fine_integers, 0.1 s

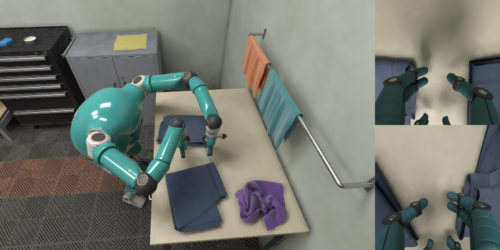R 455 -43 841, 8 8 -99, -38 93 4, 37, tips 0 -27 145, 12 26 146, -12 26 146. L 581 9 841, -6 1 -100, 37 -93 -3, 36, tips 0 27 145, 12 -26 146, -12 -26 147. Base. Camera 684 -679 1802, -21 64 -74, 95 30 0
45467,-4254,84131,-5810,29957,924,3656,0,-2746,14527,1151,2608,14635,-1152,2631,14650,58110,944,84140,-30638,-5932,950,3615,0,2706,14516,1152,-2620,14620,-1151,-2617,14657,0,0,0

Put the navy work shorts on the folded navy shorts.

45719,-4715,86330,-5828,29930,703,3671,0,-2756,14524,1151,2611,14612,-1151,2625,14647,58297,354,86340,-30811,-5957,924,3604,0,2708,14510,1151,-2643,14595,-1151,-2661,14629,-4,2,0
